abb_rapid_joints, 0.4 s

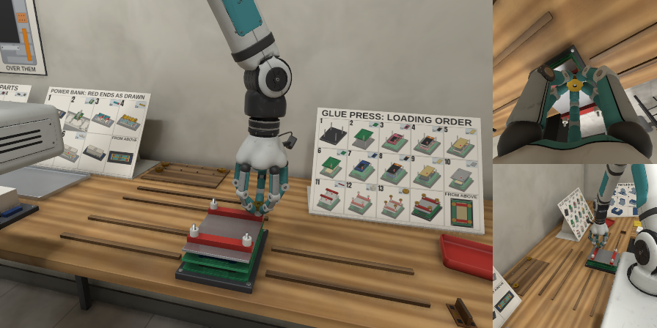R joints 56 35 113 0 32 119, 327 -399 95, 0 0 -100, -100 -8 0, 21, tips 0 -18 145, 17 -6 145, 11 15 145, -12 15 146, -17 -6 145. Torso joints 737. Base. Camera -199 -474 361, 93 19 -32, 21 -98 4
MoveAbsJ [56.2,35.0,113.4,0.1,31.8,118.9], vmax, fine, tool0;
g_MoveTo 20.9;
Set_thumb [0.0,-18.4,145.3];
Set_index [17.4,-6.3,145.2];
Set_middle [10.5,14.7,144.9];
Set_ring [-11.8,14.8,145.9];
Set_little [-17.2,-5.9,145.4];
Set_torso [736.9];
Set_base [0.0,0.0,0.0];

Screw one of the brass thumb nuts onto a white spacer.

MoveAbsJ [56.3,34.9,113.3,0.3,32.0,161.7], vmax, fine, tool0;
g_MoveTo 21.4;
Set_thumb [0.0,-19.4,145.3];
Set_index [18.5,-6.3,145.3];
Set_middle [11.5,14.8,144.9];
Set_ring [-12.8,15.2,146.1];
Set_little [-18.3,-5.8,145.5];
Set_base [-0.1,0.1,0.0];
